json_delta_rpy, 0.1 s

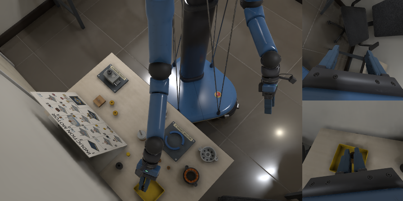R 672 -439 879, 62 -39 -68, -54 -84 0, 13. L 447 190 929, 71 -5 -71, 56 -56 61, 70. Base. Camera 799 -317 2146, -38 -1 -92, 18 98 -9

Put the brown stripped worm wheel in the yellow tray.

{"right": {"position": {"x": 4.0, "y": 4.3, "z": -0.4}, "grip": 0.00}}
